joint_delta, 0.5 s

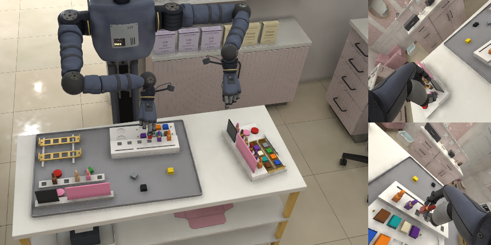R joints 80 6 -102 104 -144 97 -76, 481 52 104, 10 -11 -99, 99 -6 11, 13, tips 15 31 124, 24 59 125, 7 60 125, -10 43 56, -22 42 51. L joints 89 92 -92 122 70 -54 31, 460 390 197, 1 0 -100, -100 10 -1, 21, tips 15 -22 124, 15 -72 125, 6 -43 74, -10 -40 66, -21 -39 60. Torso joints 757. Base. Camera 1764 -155 1468, -68 19 -71, 22 97 5

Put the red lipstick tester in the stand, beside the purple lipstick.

R479482482468489508524487t502513496i499493497m499494497r500500500l500500500 L500500500501500500501501t500500500i500501500m500500500r500500499l500500500 B500500500
